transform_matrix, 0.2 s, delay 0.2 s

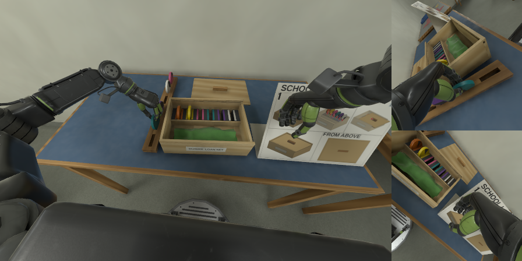R 344 -231 227, -21 -6 -98, 95 20 -22, 34, tips 15 23 124, 21 71 125, 4 71 125, -13 72 122, -28 74 109. L 468 241 80, -1 -1 -100, -2 100 -1, 7, tips 15 -36 124, 25 -57 126, 7 -58 125, -10 -40 59, -21 -39 54. Base. Camera 95 8 519, 59 6 -81, 11 -99 0
right matrix: -0.211 0.955 -0.210 0.344 0.977 0.204 -0.056 -0.231 -0.010 -0.217 -0.976 0.227; gripper: 0.034; thumb: 0.015 0.023 0.124; index: 0.021 0.071 0.125; middle: 0.004 0.071 0.125; ring: -0.013 0.072 0.122; little: -0.028 0.074 0.109
left matrix: -1.000 -0.023 -0.011 0.468 -0.023 1.000 -0.007 0.241 0.011 -0.007 -1.000 0.080; gripper: 0.007; thumb: 0.015 -0.036 0.124; index: 0.025 -0.057 0.126; middle: 0.007 -0.058 0.125; ring: -0.010 -0.040 0.059; little: -0.021 -0.039 0.054
base: 0.000 0.000 0.000

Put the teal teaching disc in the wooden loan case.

right matrix: -0.211 0.955 -0.210 0.344 0.977 0.204 -0.055 -0.231 -0.010 -0.217 -0.976 0.227; thumb: 0.015 0.022 0.124; index: 0.021 0.070 0.125
left matrix: -1.000 -0.022 -0.011 0.468 -0.022 1.000 -0.006 0.238 0.011 -0.006 -1.000 0.121; gripper: 0.000; thumb: 0.018 -0.056 0.116; index: 0.022 -0.046 0.122; middle: 0.006 -0.049 0.122; ring: -0.011 -0.041 0.057; little: -0.021 -0.040 0.052
